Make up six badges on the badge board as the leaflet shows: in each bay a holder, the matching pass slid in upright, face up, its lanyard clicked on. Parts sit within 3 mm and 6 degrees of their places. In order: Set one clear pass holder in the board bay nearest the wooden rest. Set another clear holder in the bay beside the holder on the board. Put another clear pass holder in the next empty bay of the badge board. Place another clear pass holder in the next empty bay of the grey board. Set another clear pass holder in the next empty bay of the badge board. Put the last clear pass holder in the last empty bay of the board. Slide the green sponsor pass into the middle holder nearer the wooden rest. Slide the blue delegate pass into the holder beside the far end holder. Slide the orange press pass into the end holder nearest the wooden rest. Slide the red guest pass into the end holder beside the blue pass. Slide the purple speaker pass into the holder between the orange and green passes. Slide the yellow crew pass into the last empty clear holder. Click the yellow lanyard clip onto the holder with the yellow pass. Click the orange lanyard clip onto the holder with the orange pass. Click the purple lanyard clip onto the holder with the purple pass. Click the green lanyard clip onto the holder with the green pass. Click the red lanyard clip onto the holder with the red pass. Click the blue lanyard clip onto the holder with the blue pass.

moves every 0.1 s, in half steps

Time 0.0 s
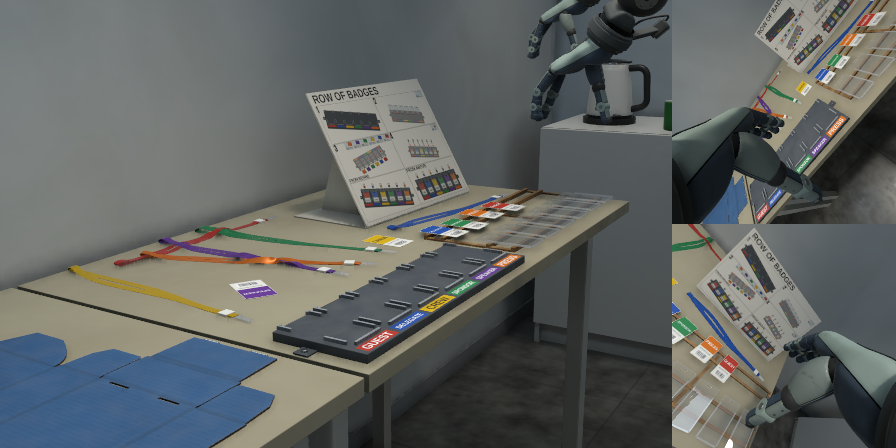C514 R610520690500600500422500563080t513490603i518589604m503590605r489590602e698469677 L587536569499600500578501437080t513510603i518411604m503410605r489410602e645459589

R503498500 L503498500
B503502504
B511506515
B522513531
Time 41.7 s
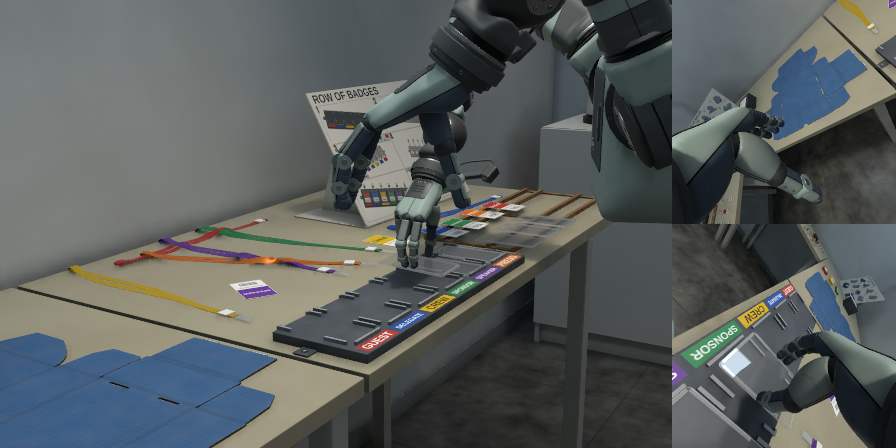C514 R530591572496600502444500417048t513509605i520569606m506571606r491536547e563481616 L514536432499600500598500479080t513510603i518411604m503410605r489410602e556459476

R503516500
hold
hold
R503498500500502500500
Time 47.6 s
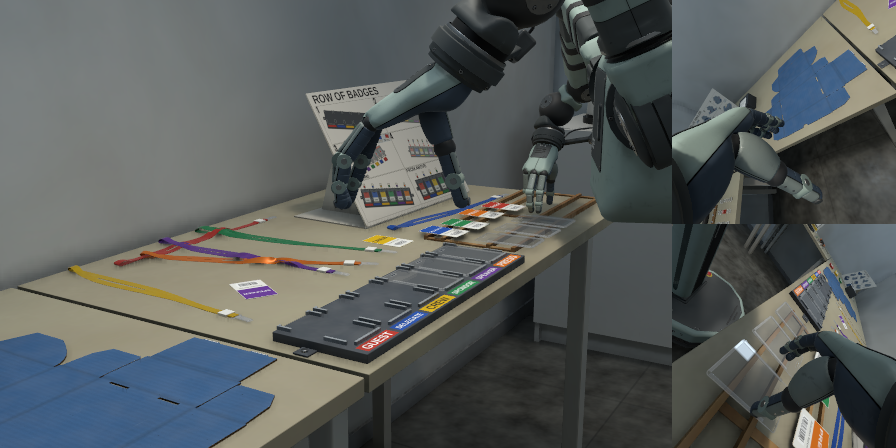C514 R601593668500600500445500417069t512498605i520579606m505580605r491534556e609494650 L513536432500600500598500479080t513510603i518411604m503410605r489410602e556460476

hold
hold
hold
R500498497
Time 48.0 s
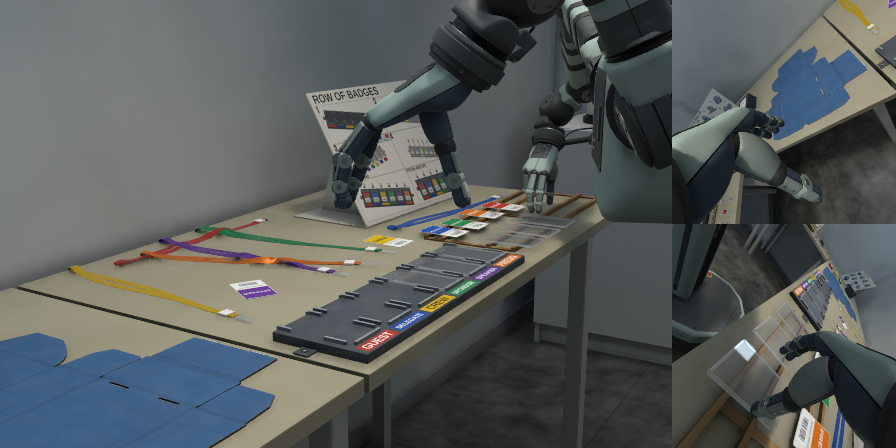C514 R601593668500600500445500417069t512498605i520579606m505580605r491534556e610494650 L514536433499600500598500479080t513510603i518411604m503410605r489410602e556460476

R499496496
R499496496
hold
hold
R503508500
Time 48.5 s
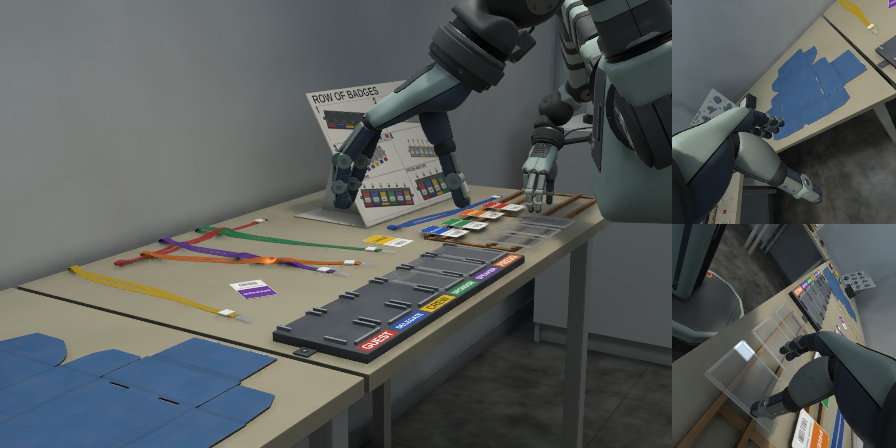C514 R601592668500600500445500417069t512498605i520579606m505580605r491534556e609494650 L513536433499600500598500479080t513510603i518411604m503410605r489410602e556460476

R506518501
R507524502
R506522505
R505516504
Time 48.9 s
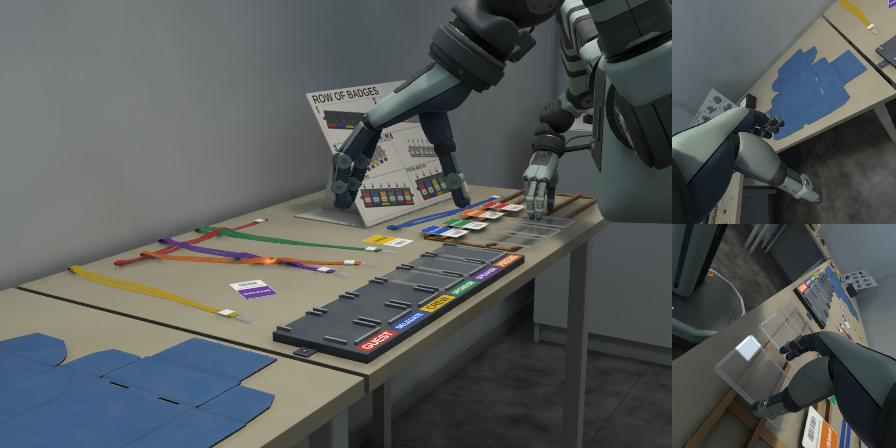C514 R602597669500600500444500417069t512498605i520579606m505580605r491534556e610497651 L513536433499600500598500479080t513510603i518411604m503410605r489410602e556460476

R503512500
hold
R500502497
hold
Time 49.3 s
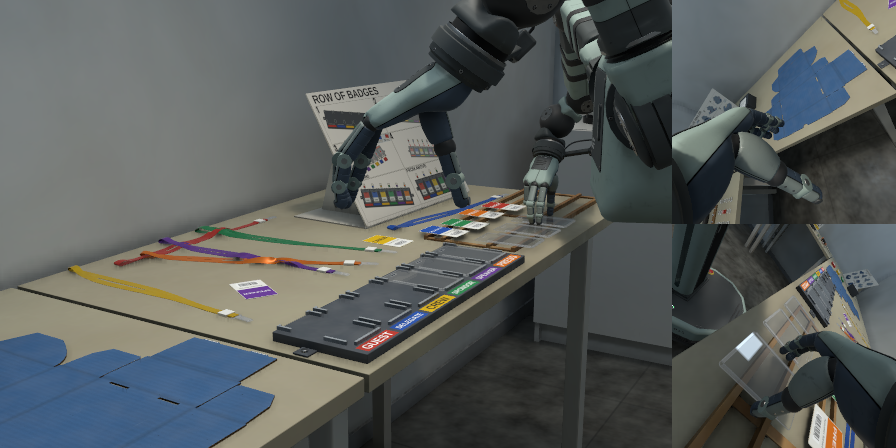C514 R602599669500600500445500417069t512498605i520579606m505580605r491534556e610499652 L513536433499600500598500479080t513510603i518411604m503410605r489410602e556460476

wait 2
Rt501502500i500498500m500497500
Rt501505500i500495500m500493500
Rt500508500i500491500m500490500
Rt500510500i500490500m500489500
